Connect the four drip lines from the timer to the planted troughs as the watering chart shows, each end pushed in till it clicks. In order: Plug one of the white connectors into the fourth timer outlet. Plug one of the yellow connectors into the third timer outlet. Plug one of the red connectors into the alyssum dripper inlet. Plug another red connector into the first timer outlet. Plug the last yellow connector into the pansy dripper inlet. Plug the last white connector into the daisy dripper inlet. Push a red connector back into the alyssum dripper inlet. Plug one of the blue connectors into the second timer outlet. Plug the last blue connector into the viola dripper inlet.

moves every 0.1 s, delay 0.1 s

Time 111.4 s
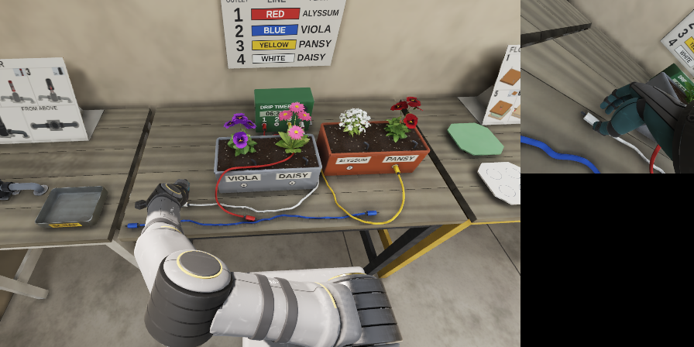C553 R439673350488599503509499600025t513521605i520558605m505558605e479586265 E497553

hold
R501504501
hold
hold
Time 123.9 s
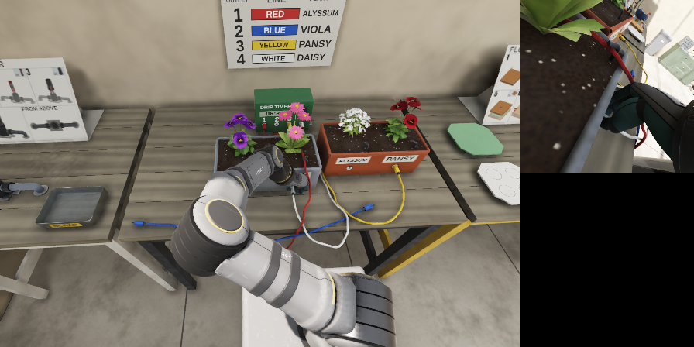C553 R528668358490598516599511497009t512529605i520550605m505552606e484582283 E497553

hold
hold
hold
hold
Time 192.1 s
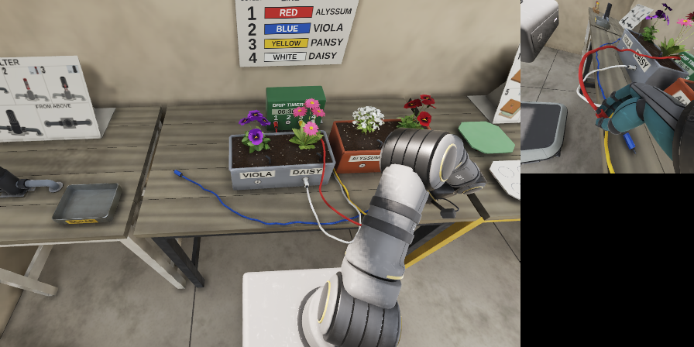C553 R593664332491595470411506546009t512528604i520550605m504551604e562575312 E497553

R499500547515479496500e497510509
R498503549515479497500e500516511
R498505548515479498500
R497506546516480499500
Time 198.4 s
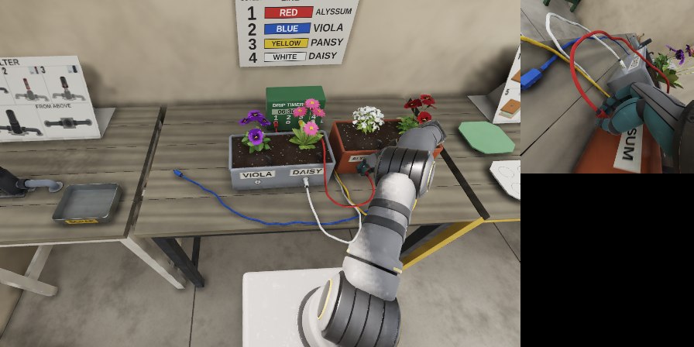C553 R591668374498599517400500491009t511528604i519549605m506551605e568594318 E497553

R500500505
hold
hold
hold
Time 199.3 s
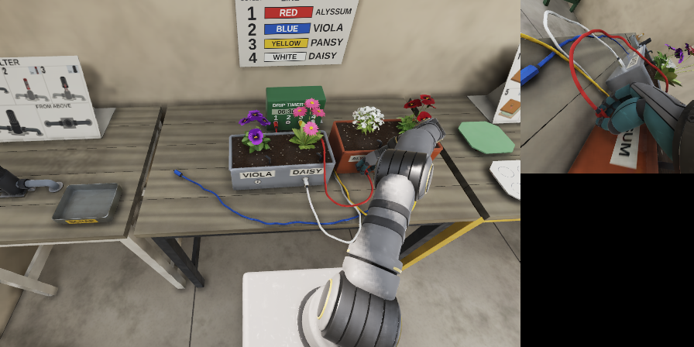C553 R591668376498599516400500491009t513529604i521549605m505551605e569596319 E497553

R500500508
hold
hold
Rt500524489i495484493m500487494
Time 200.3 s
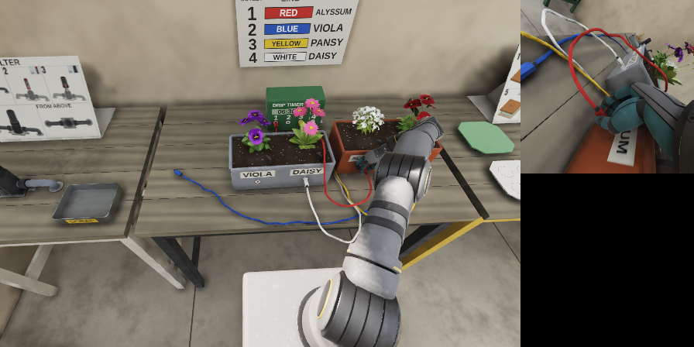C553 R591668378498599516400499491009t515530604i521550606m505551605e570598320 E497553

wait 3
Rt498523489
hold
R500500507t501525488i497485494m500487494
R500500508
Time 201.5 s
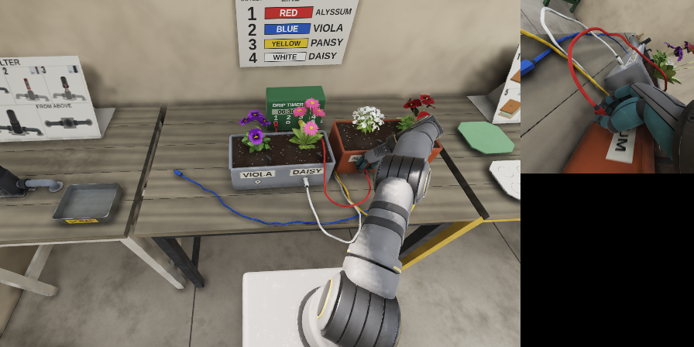C553 R591668379498599516400499491009t517531604i522551606m507552605e570599320 E497553

R500500499t499506498i499496499m499496499
R500500498t500499500i500501500m500501500
Rt500499500
Rt500499500i500501500m501502500
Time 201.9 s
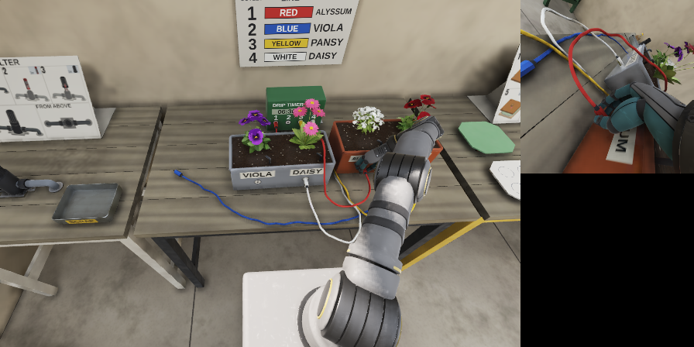C553 R591668378498599516400499491012t517529604i522553606m507554605e570598319 E497553

Rt500498500i500502500m500502500
R498500497500503500500t500496500i500504500m500504500e494493502
R497500495500505500500
R496500496t499497500m499500500
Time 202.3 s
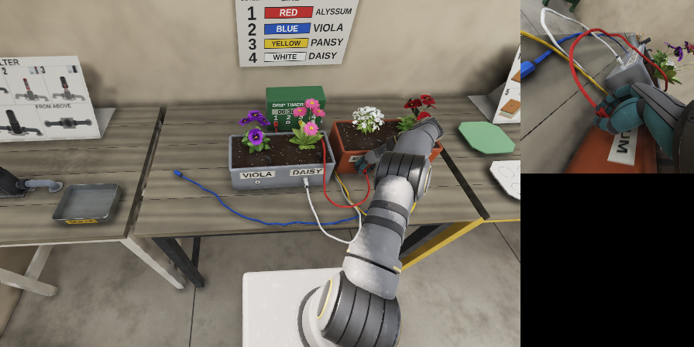C553 R591668377498599516400499494020t516525604i522557606m507558605e568596319 E497553

Rt498498500i499500499
Rt497499500i498499499
hold
Rm499500500
Rt499499500
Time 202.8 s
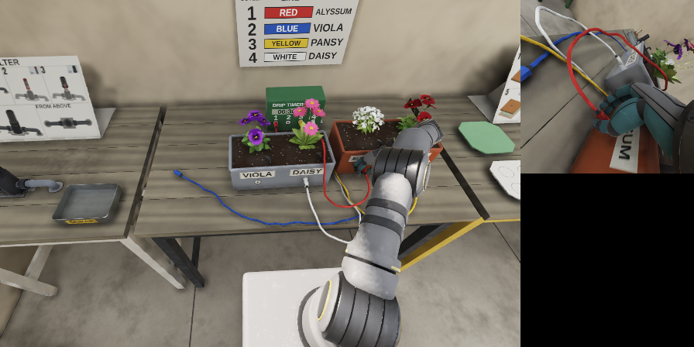C553 R590668376499599516400499495020t513524604i520556605m506556605e567594319 E497553

Rt499501500i500497500m499497500
Rt499503500i500495500m500495500
Ri500495500m500495500
Rt500503501i500495500m500495500
Rt500498500i500495500m500495500
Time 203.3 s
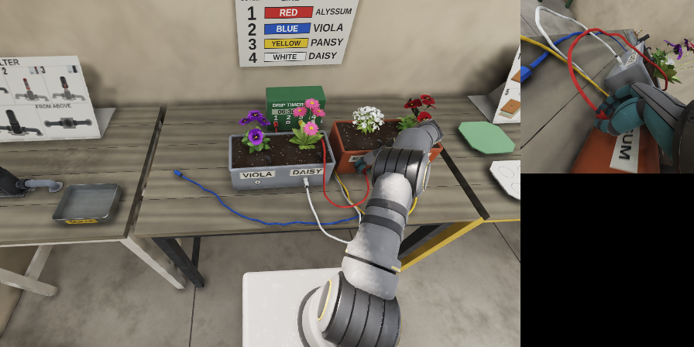C553 R590668376499599516400499495013t513525604i520551605m505551606e567594319 E497553

Ri500495500m500499500
Rt500507498i499498499m500497498
Rt502519494i498495497m499493496
Rt503526490i497489495m499488494
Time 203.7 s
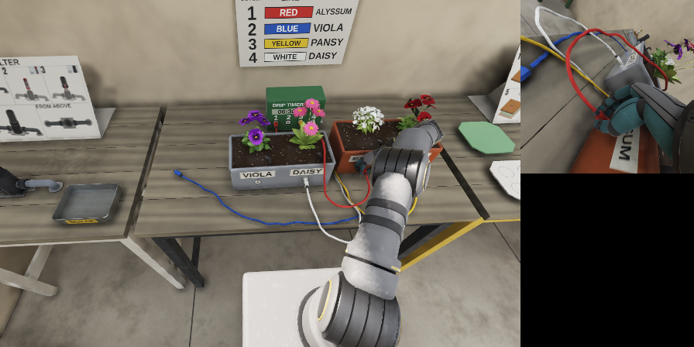C553 R590668376499599516400499495011t513526604i520549605m505549605e567594319 E497553

Rt503526490i498487495m499487494
Rt502524490
hold
hold
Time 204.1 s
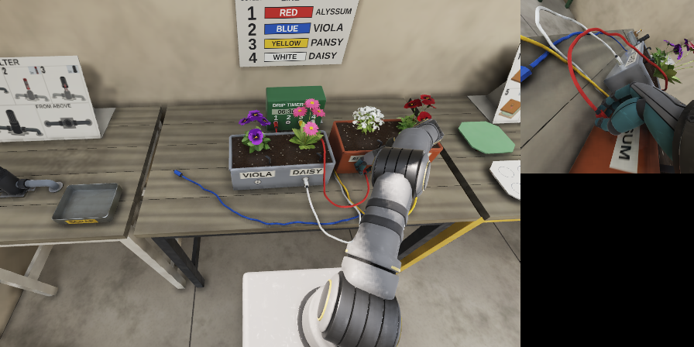C553 R590668376499599516400499495009t513527604i521549605m505549605e567594319 E497553

R501500506
R501500510
R501500511
hold
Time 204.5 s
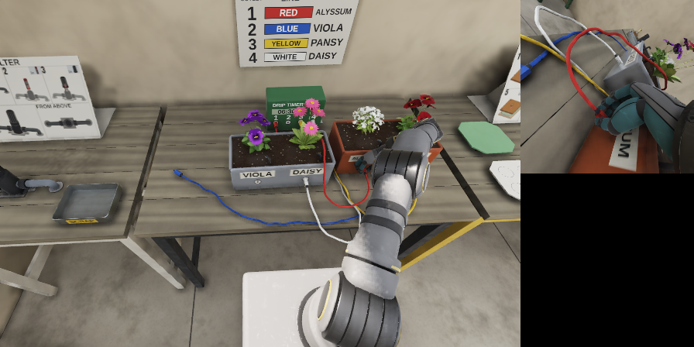C553 R590668378499599516400499495009t514528604i521549605m506549605e568597320 E497553

hold
R500500506501501499500
hold
hold
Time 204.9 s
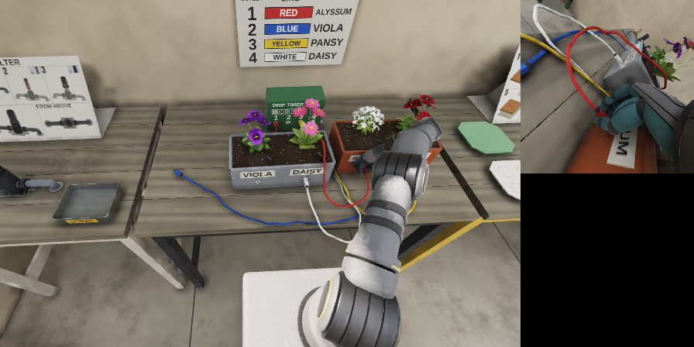C553 R590668379499599516400500495009t515528604i522549605m506550605e568597320 E497553

hold
R500500502t499518493i497490496m499490495
R500500498t500506499i499497499m500496499
Rt500499500i500501500m500501500
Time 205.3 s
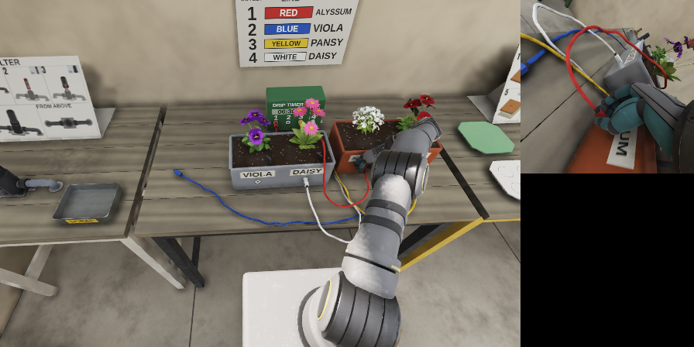C553 R590668378499599516400500496011t514527604i522550606m506550606e568596320 E497553

Rt500499500i500501500m500501500
R500500499t500499500i500502500m500502500
R499498498t500498500i500502500m500502500
R497488494499501500500t500495500i500507500m500507500
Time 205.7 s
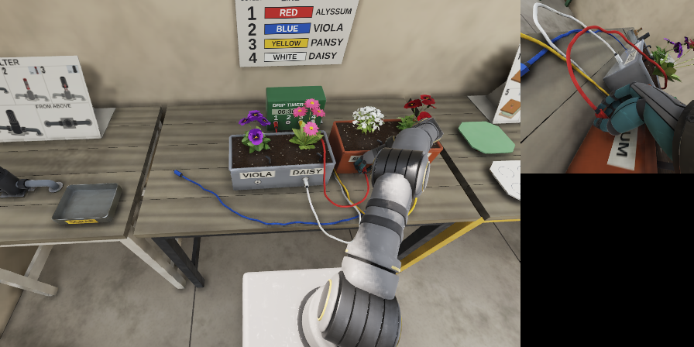C553 R590668377499599516400500496014t514525604i522552606m506552606e567595319 E497553

R493475489498502500500t499493500i499506500
R486461482497505500500t499496500
R477453476495508500500t499499500m499501499
R468448472492512501500
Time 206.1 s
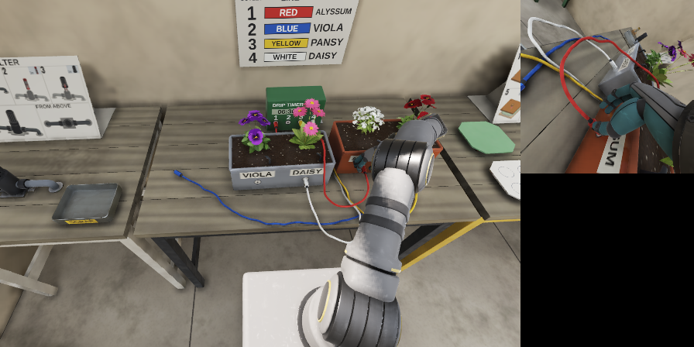C553 R587658373500599514400500500026t514520604i521558606m506558606e562583317 E497553

R460447470489514501500i499500500e462444475
R455447470487516502500e461448471
R450448471486518503500
R447450474486519504500
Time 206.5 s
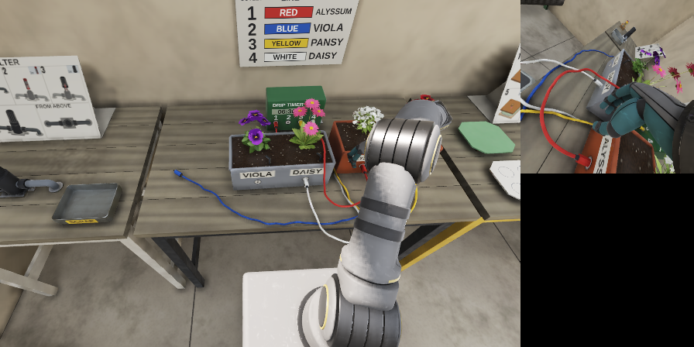C553 R572640362500600500402500520025t513520604i520558606m505558605e551565308 E497553

R444452477487520504500
R442454482488521505500
R439455486488523505500
R438457492490524506500
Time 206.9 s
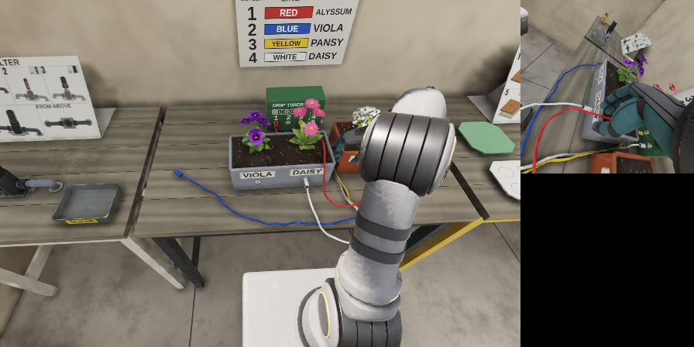C553 R556627357496599490408500539025t513520604i520558606m505558605e542554294 E497553

R436459498491524506500
R434462504493525505500
R433465508494525505500
R431469512496526504500
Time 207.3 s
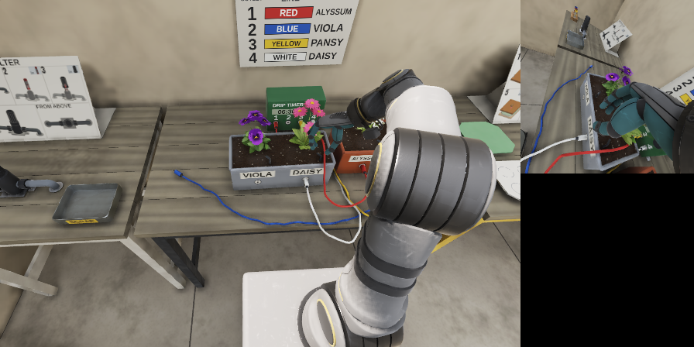C553 R535615357487598483422500562025t513520604i520558606m505558605e539548280 E497553

R430473515498526504500
R429478518499526503500
R428484519500527502500
R427491519501527500500
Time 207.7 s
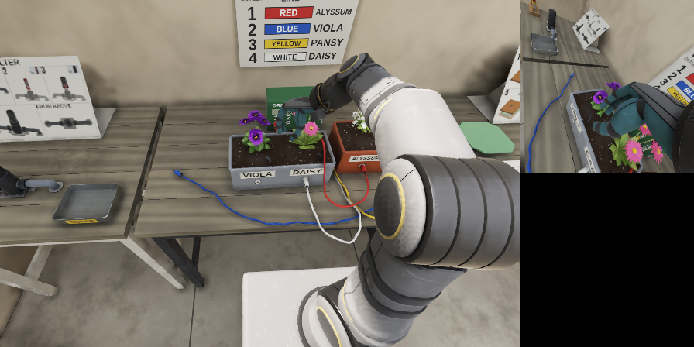C553 R513608362480597485442500581025t513520604i520558606m505558605e539546273 E497553

R425498516502527498500
R426508511503526496500
R427518503504525494500
R434529491504525494500
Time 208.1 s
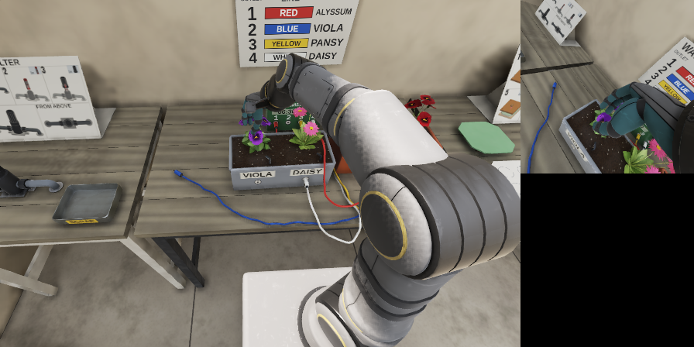C553 R487610366482598493471502596025t513520604i520558606m505558605e535547273 E497553

R442539480504525494500
R455546468503526495500
R467551459503526496500
R480552452502527496500
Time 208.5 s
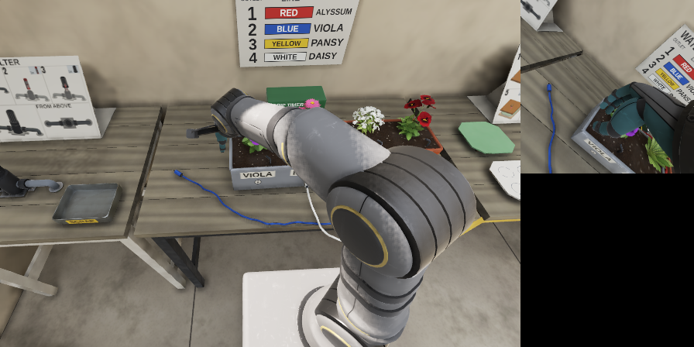C553 R474623358487599499495501600025t513520604i520558606m505558605e528548274 E497553

R489552448502527497500
R497550445501527498500
R502549444501527499500e478505490
R507548443501527500500
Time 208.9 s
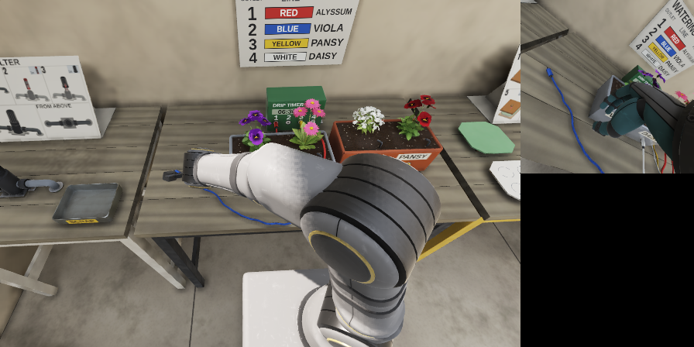C553 R471639341491600503523499597025t513520604i520558606m505558605e522549272 E497553

R509547442501526500500
R512543445501525501500
R512539450501523501500
R512532459500519502500
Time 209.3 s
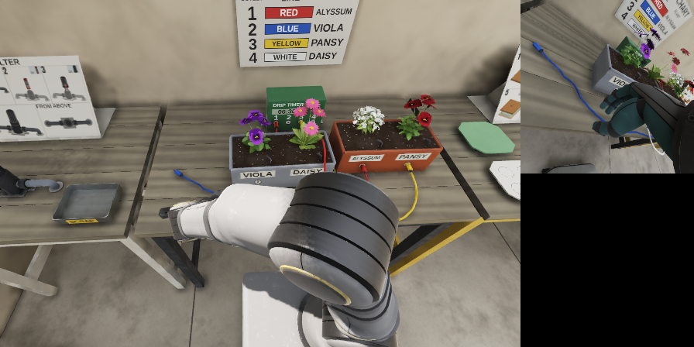C553 R474653323491599507549498587025t513520604i520558606m505558605e515551269 E497553

R509525468500515501500
R506515480500510501500
hold
hold
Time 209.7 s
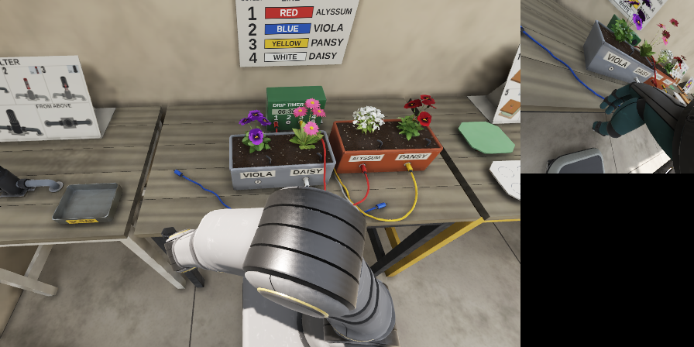C553 R476660315491599509560498580025t513520604i520558606m505558605e511552267 E497553

hold
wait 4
R502499502
hold
hold
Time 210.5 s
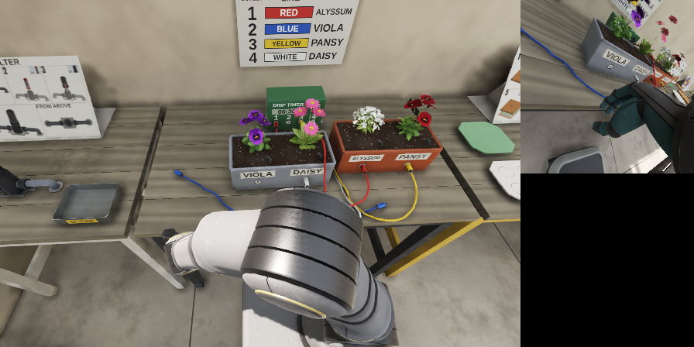C553 R476660315491599508561499580025t513520604i520558606m505558605e511552267 E497553

hold
hold
B502501500
B509506500
B519512500
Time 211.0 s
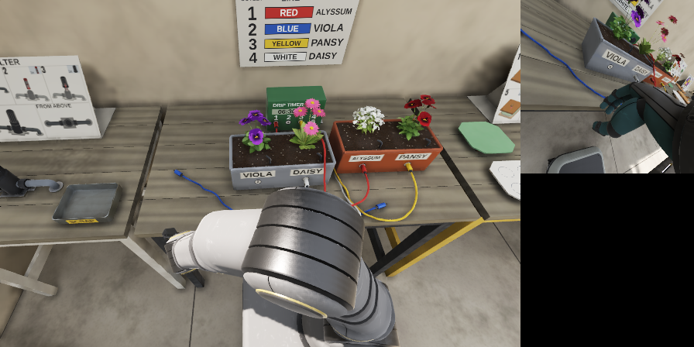C553 R476660315491599509561499580025t513520604i520558606m505558605e510552269 E497553

B530518500
B539524501
B546528501
B551532501
